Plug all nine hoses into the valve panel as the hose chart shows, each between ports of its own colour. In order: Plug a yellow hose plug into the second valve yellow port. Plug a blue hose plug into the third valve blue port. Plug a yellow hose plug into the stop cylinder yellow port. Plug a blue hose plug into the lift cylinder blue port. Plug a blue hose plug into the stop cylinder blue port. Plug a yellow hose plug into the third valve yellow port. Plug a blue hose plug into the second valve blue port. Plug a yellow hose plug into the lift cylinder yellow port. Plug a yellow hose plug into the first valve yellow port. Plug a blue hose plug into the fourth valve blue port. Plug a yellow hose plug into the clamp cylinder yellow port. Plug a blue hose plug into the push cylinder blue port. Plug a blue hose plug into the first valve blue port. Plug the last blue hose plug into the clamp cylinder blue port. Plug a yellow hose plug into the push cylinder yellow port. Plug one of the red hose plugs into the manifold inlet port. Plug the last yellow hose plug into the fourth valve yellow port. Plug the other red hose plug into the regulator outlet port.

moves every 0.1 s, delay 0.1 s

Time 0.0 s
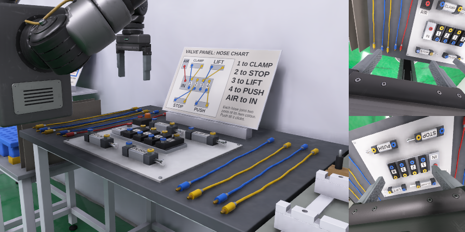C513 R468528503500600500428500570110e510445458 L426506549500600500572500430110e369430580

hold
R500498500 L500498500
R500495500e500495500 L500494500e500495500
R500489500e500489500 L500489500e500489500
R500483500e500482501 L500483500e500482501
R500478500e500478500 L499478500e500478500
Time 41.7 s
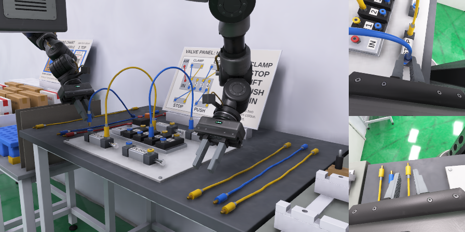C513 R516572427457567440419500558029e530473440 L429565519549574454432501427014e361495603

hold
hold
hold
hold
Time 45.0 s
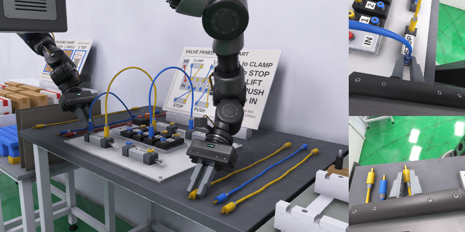C513 R511584420457567439418500557014e527483439 L429572519549574454432501427014e359500601

hold
L499498500500500500515
hold
hold
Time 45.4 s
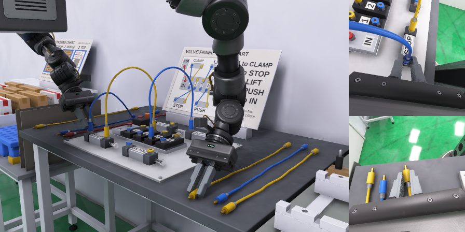C513 R511584420457567439418500557014e527483439 L429571519550574454432501427026e359500601

L499501500
R500497500 L498499502
R500493499501500501500 L495494505
R500487498504498501500 L492488514502501501500
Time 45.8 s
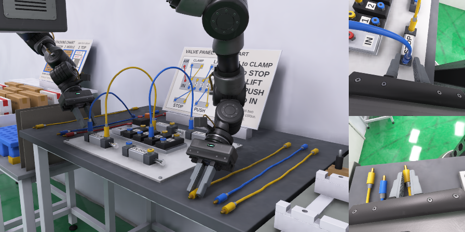C513 R511584420457567439418500557014e527483439 L429571519549574454432501427029e359500601

R500483496508496502500 L490485525506503502500e497473516
R500483493513494503500 L493487539511507503500e505461520
R500488491517492505500 L498493550516510505500e516456518
R500491491521490506500 L504498559520512507500
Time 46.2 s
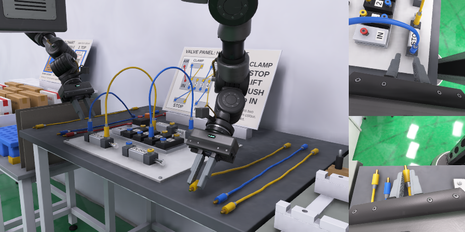C513 R511578418459573445415491552014e530476431 L426566530545579459428506431029e358491606

R500493491523489506500e499479445 L506501564524514509500
R499493494524489505500e494483442 L508503566525514510500
R497492499525489504500e490485442 L509502565525514511500
R496491508526488504500e488486449 L511501564525513511500
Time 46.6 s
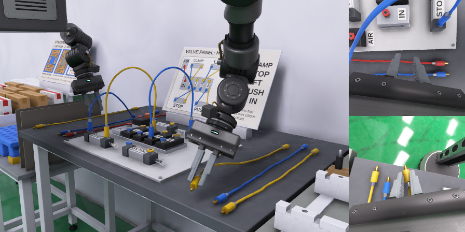C513 R511575416460584463410472533014e530467411 L428566554530593478416515448029e368475611

R494491518527488503500e489487459 L512501563526513511500
R493491532527487503500 L516501562526513512500
R491491548527487502500 L519502561526513513500
R490491560526487501500 L523502557525513513500e552488475
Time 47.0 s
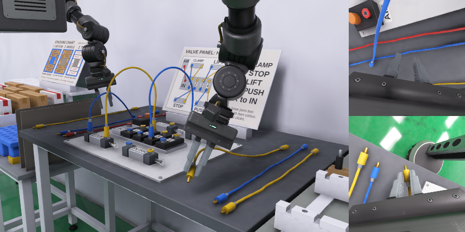C513 R509572424461591487408462505014e525462395 L433567578515599506406516469029e383464608

R489491569526488501500 L527503555526513513500
R488492574526488500500 L529504552525512512500e548506468
R487493576525489500500 L528506547524511512500e541518467
R486493576523490499500 L523507538520509510500
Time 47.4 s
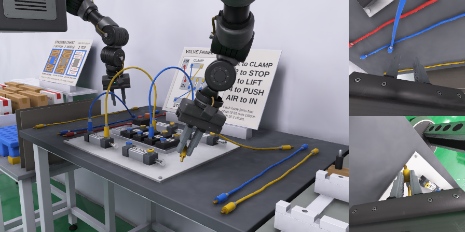C513 R505568450461591512409465477014e526462396 L444568598503593536401507489029e401461598

R485493576522490498500 L516506526514506507500
R484494575521491498500 L509504514509504504500
R483494575521491498500 L504502506
R484494574521491497500e505514536
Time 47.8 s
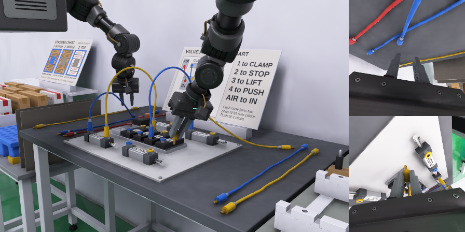C513 R500566479461586532413476457014e529466406 L449570607498586551400500497029e410467589

R485494571519492497500
R486495565517493497500
R487498557515494497500
R490502542512495497500
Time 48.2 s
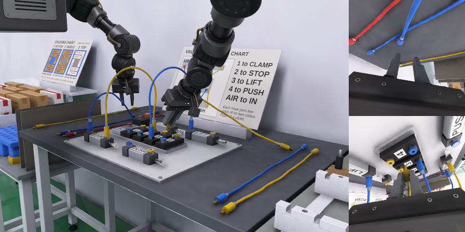C513 R494564505459578548418492443014e530472420 L449570608499586551400500498029e411467589

R494506525507497498500 L500500499
R496506512
R498503505501500500500
hold
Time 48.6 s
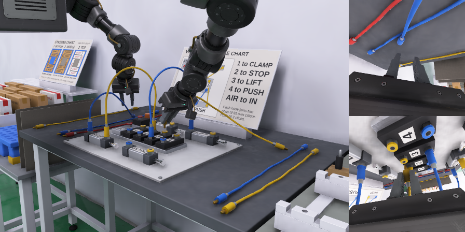C513 R492565515459574553420499440014e529477427 L450570607499586552400500498029e411468588

R500500500
hold
R500501499 L501500500
R501504499 L504503498499500500500
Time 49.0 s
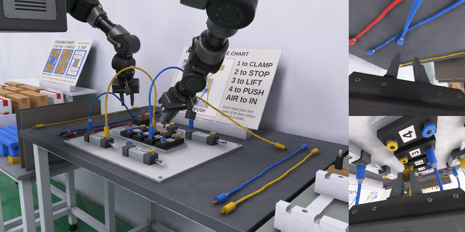C513 R492565515459574553420499440014e529477427 L449570607499586552400500498029e411468588

R501507500 L508506496498500499500
R501508500 L513512495498500499500e502516493
R500507500 L514517497498500500500e501523491
R500506500 L510521500498500500500
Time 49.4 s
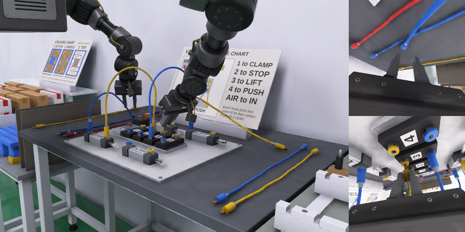C513 R492568515459574553420499440014e529478428 L453573606499587550400500498029e412470587

R500506500 L505520504
L502519506
R500503499 L500518506
L500514505
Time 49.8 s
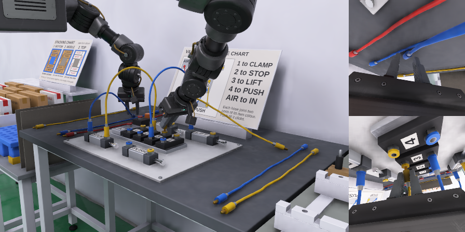C513 R492569515459574553420499440014e529480428 L455581607499588548400500498029e412478583

L500510504
L500505502
hold
hold
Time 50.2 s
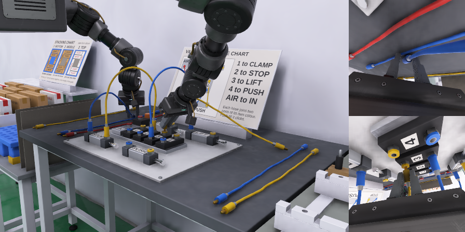C513 R492569515459574554420499440014e529480428 L455584608499587549400501498029e412481582

hold
hold
R500505499 L500502501499500500471
R500509499
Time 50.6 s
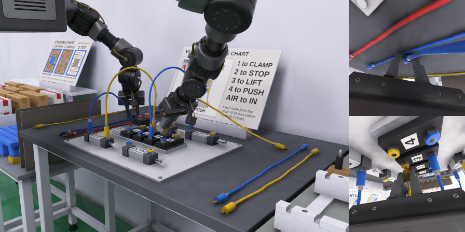C513 R492569515459574554420499440014e529480428 L455584608500587549400501498029e412481582

R500512499
R500512499 L500502501500500501500
R500513499
R500514499
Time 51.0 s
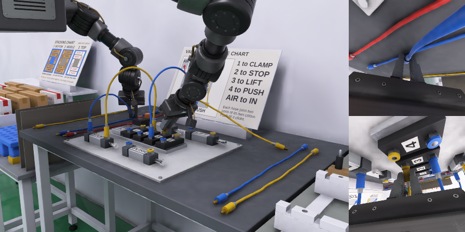C513 R492571515459573554420499440014e528481428 L455584609500588548400501498014e412481582

hold
hold
R500507499498500499500
R500504499
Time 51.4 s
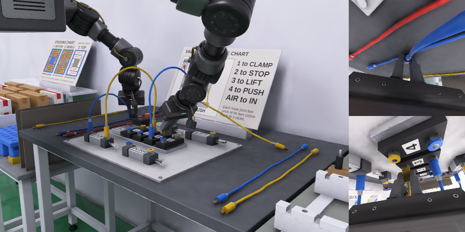C513 R492572515459573555420500440014e528482428 L455584608500588548400501498014e412481582

R500501499
R500499499
hold
hold
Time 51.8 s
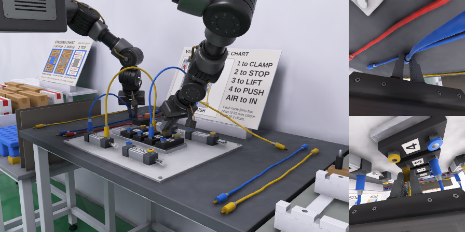C513 R492572515459574554420500440014e528481428 L455584609499588548400500498014e412481582

R500499500499500500515
hold
hold
R500499499500500500500
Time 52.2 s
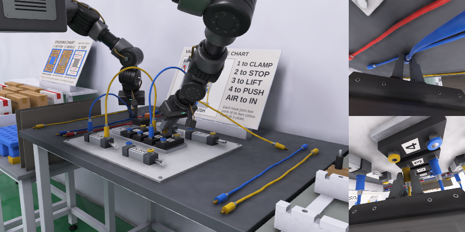C513 R492571515459574553420499440024e528481429 L455584609499588548400500498014e412481582

R501499499e501496501 L500501500
R503496497 L500497499
R507491494 L501491495498500499500
R515486487498498497500 L502481482493498497500
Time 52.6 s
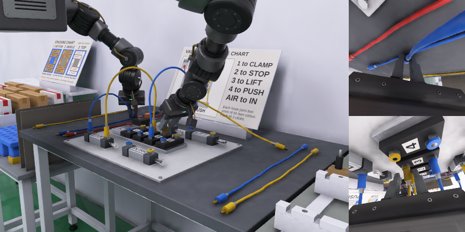C513 R493570514459574554420499440029e528480428 L455583608499588548400500498014e412481582

R524482483497496493500 L504475465487496495500
R536485482495494488500 L507475446479494493500
R544491483493492484500 L508477434474492492500
R551496486490490480500 L510480426471491492500
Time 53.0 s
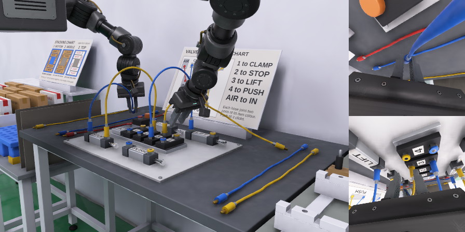C513 R503565508465581548423505436029e530472424 L457575593504595530401507492014e409474588

R557499487488488478500e506473521 L512482422469491491500
R560501488487487476500 L514485419469491491500
R563501489486487475500 L514487418469491491500
R562501491485487475500 L515490417469491492500
